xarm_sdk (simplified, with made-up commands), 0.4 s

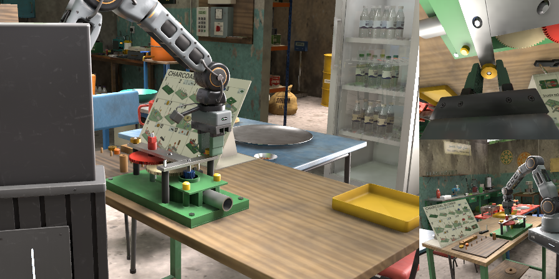R 161 -403 133, 0 0 -100, 87 49 0, 29. Base. Camera -1087 -109 474, 95 -22 -24, -22 -97 1
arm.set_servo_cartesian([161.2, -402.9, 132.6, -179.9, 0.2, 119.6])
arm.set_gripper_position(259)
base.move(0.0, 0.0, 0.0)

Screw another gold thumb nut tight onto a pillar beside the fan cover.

arm.set_servo_cartesian([161.2, -402.8, 131.7, -179.9, 0.2, 119.5])
arm.set_gripper_position(395)
base.move(0.0, -0.1, 0.0)
